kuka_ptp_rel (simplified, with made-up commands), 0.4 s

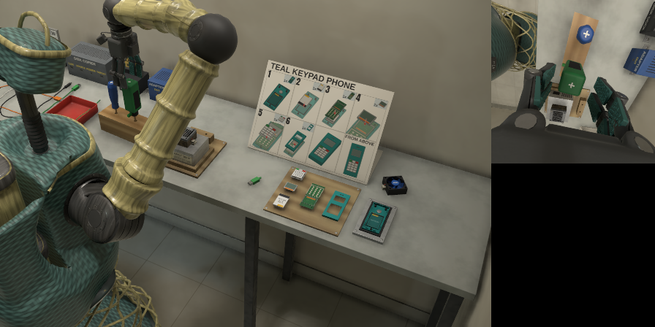R joints 147 16 71 112 142 75 -17, 473 124 242, 0 0 -100, 100 10 0, 67. Torso joints 458. Base. Camera -521 -1081 1192, 61 45 -65, 60 -80 1

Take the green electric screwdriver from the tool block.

PTP_REL {A1 -1.93, A2 -1.11, A3 -2.54, A4 4.12, A5 -3.27, A6 -5.87, A7 2.02}
